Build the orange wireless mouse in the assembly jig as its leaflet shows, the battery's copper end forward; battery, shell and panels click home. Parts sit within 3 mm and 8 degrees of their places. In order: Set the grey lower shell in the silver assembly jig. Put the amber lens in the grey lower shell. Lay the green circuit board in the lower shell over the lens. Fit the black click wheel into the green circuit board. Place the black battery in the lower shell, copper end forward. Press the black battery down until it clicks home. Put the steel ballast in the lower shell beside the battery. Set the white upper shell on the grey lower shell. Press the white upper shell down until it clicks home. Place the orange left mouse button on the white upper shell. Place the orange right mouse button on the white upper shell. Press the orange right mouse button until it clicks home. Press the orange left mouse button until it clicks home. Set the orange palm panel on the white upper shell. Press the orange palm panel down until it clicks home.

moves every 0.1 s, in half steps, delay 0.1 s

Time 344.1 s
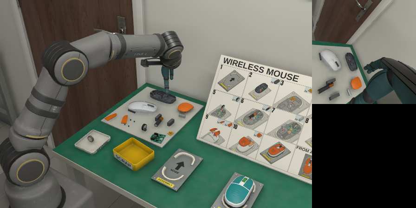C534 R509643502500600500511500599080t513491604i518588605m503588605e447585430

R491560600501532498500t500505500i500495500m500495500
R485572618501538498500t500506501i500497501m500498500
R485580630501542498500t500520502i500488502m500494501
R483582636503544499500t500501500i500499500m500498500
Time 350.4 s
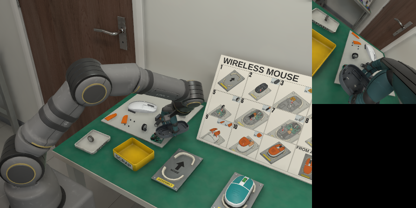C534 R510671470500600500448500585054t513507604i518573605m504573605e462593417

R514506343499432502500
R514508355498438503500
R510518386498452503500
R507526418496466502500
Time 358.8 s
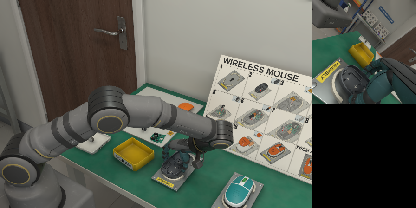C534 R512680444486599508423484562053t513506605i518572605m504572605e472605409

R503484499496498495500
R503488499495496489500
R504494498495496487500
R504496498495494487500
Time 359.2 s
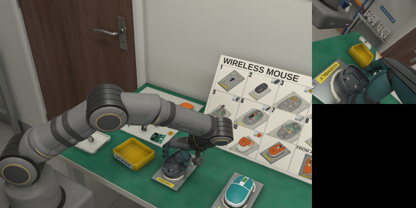C534 R512679444488599506422487562053t513506605i518572605m504572605e471603409

R504496498495494487500
R503498499493494486500
R503498499493494486500
R503498499495496487500
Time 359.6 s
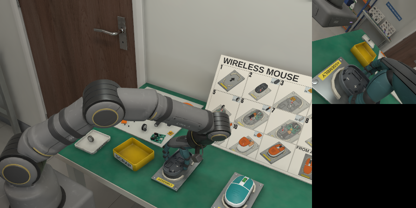C534 R513678443496600503420495559053t513506605i518572605m504572605e469600410

R503498499497496491500
hold
hold
hold
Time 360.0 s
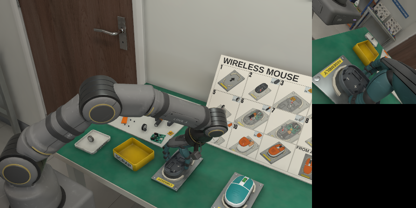C534 R513678443501600501418500558053t513506605i518572605m504572605e468599410

R500508500
R498516499503500499500
R498522499
R500520500
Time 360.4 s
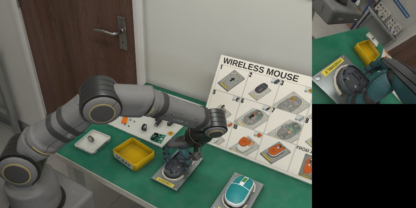C534 R513680443501600502418500558053t513506605i518572605m504572605e468599410

R499514502
hold
hold
hold
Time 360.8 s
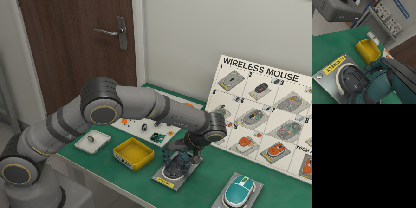C534 R513682443501600502418500558053t513506605i518572605m504572605e469600410

hold
Rt500505500i500497500m500498500
Rt500501500i500501500m500500501
Rt500499500m500501500
Rt500498500i500502500m500502500
Rt500498500i500502500m500503499
Rt500497500i500503500m500503500
Rt500496500i500504500m500505500
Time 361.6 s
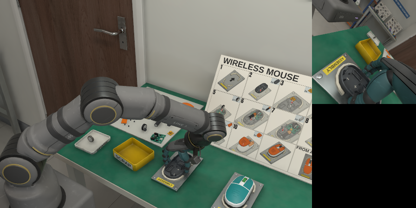C534 R513682443501600502418500558059t513503605i518575605m504575605e469600410

Rt500497500i500504500
hold
hold
R500492500
R500480500
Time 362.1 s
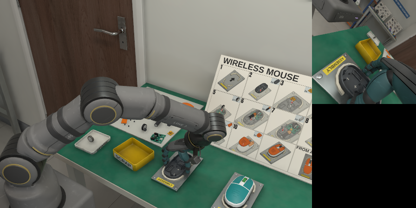C534 R513682443501600502418500558066t513500605i518579605m504579606e469600410

R500464500
R500452500
R502448501
R502452501
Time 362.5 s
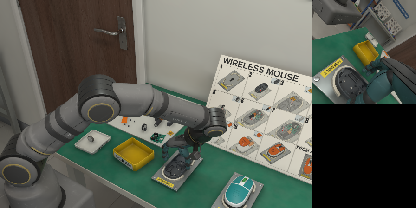C534 R513677443502600502418500558066t513500605i518579605m504579606e467598410

R500464500
R500478500
hold
hold
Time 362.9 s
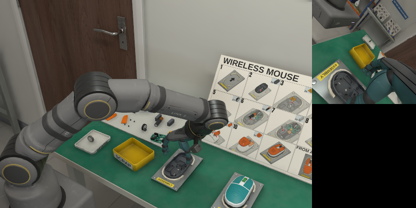C534 R513672443501600502418500558066t513500605i518579605m504579606e466596410

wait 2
Rm500499500
Rt500497500i499503500m500489498
Rt500494500i497507500m500469485
Rt500491499i495509499m501463469
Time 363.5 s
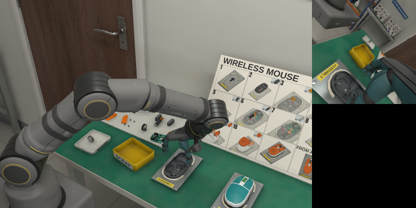C534 R513671443501600502418500558065t513499605i518580605m504573605e466596410

Rt500492498i496507498m502469464
Rt500495499m502486473
hold
Rm500498494
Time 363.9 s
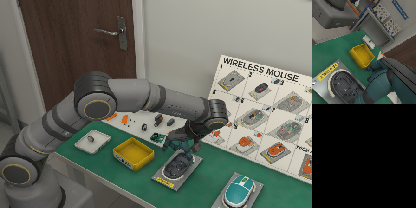C534 R513671443501600502418500558059t513490603i513586605m505537568e466596410

Rm500500496
R499500512t500505501i500494500
R496500534500504500500t500511501i500489500
R497500558500506500500t500516501i500488500
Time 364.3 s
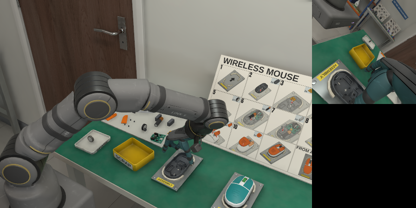C534 R513671443501600502418500558058t513490603i513585605m505537563e466596410

R496502577499510502500t500513500i500489499
R495502586499512502500t500512500i500488500
R493502592499512502500t500513500i500487500
R492502594500514500500t500513500i500488500
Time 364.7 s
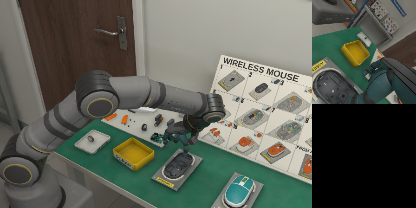C534 R513671453501600502421500561034t513506604i513570605m505537563e466597413

R494502595500514500500t500510500i500489500
R494502595500514500500t500508500i500496500
R494504595499512502500t500504500i500496500
R494502595499512502500t500503500
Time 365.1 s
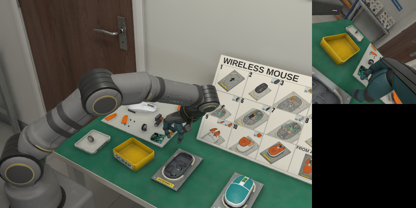C534 R512672466501600501425500566015t513519605i513557605m505537563e467599418

R494502595499512502500i499500500
R494502588500512500500t500504499i500496499m500500499
R495502579500512500500t500502500i500499500m500499500
R496502560t500503500i500498500
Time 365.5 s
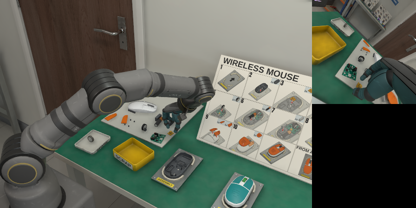C534 R511672480500600500429500571011t513522604i513555605m505537562e468603425

R498500539500506500500t500506499i500495499m500500498
Rt500501500i500499500m500501500
Ri500501500
Rm500500501
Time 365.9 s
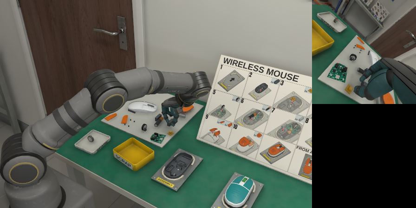C534 R510673488500600500432500573005t513527604i513551604m505537561e468605428

R500500500
hold
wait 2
R501518498
R500536500
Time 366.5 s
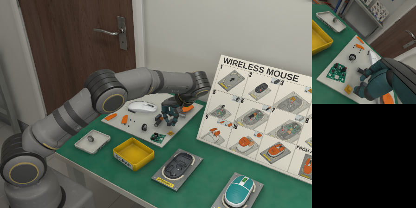C534 R510673488500600500432500573008t513525604i513554605m505537562e468605428

R500548500
R502548501
R500542500
R500538500
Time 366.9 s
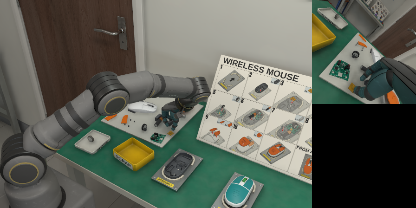C534 R510678488500600500432500573008t513525604i513554605m505537562e469607428

R500526500
hold
hold
Rt500503500i500499500
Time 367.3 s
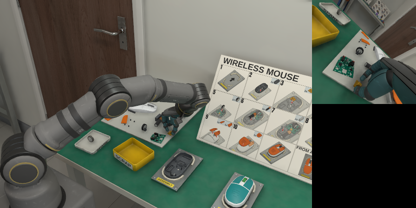C534 R510683488500600500432500573008t513525604i513554605m505537562e470609429

Rt500505500i500497500
R500500500
Rt500504500i500497500
Rt499504500i500497500
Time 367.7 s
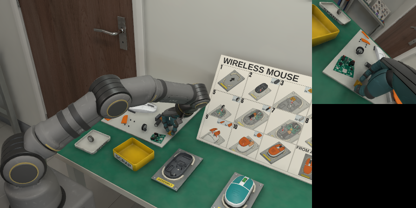C534 R510683488500600500432500573003t513529604i513552605m505537562e470609429

Rt499504500i500497500
Rt499504500i500496500
Rt500501500i500499500
Rt501504499i501497499m500500499
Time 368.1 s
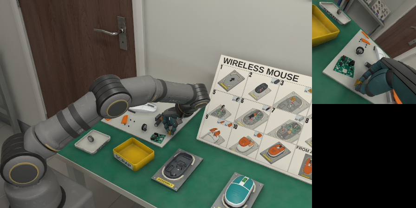C534 R510683488500600500432500573000t512531605i513550605m505537562e470609429

Rt501505498i501496498m500500497
Rt501507498i501494498
Rm500500497
Rm500500497
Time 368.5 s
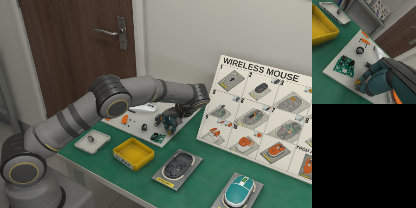C534 R510683488500600500432500573000t513532604i514549605m506537560e470609429

hold
Rm500500497
hold
hold
R500480500
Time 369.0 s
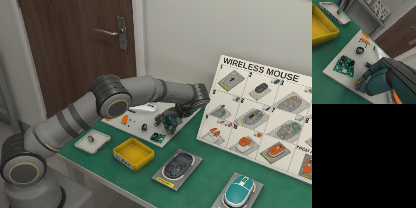C534 R510683488500600500432500573000t513532605i513549605m506537556e470609429

R501460498
R501438496501504498500
R502430489499510497500
R501442477499524494500
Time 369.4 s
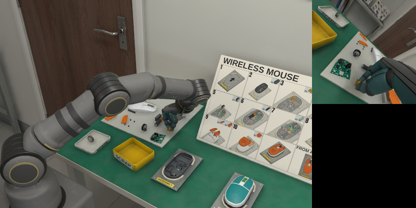C534 R510676488501600500433500574000t513533605i513549605m506537556e469605428

R503462463498538492500
R505480450498552489500
R508492442497560486500
R508496438496564485500
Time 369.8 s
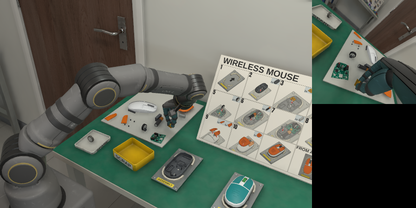C534 R511672482505600499451504587000t513533605i513549605m506537556e463595422

R508498435494566484500
R508498435492566483500
R508498435491566484500
R509498436490566486500
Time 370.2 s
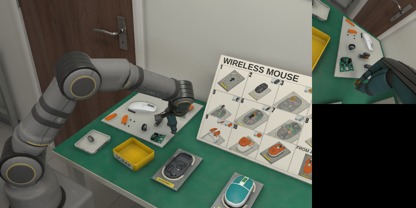C534 R512671473512599494479509597000t513533605i513549605m506537556e456588418

R509498436489568488500
R511498437486568488500
R511498437486568488500
R511498437485566490500
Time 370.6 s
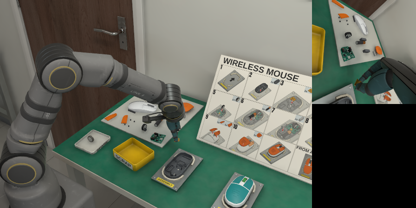C534 R514671462514597482518516597000t513533605i513549605m506537556e445581417

R510498439485566490500
R510500442486562493500
R510504446487556494500
R509514458488544497500
